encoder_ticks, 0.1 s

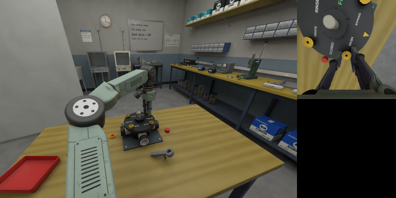R joints -6 118 94 67 62 98 -156, 741 -302 115, 0 -1 -100, 100 8 0, 24. Torso joints 567. Base. Camera 238 -43 469, 80 -42 -43, -46 -89 0
1981,3396,3112,2806,2757,3158,268,24,567,0,0,2048

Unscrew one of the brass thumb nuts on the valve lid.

1982,3394,3111,2804,2758,3162,287,15,567,0,0,2048
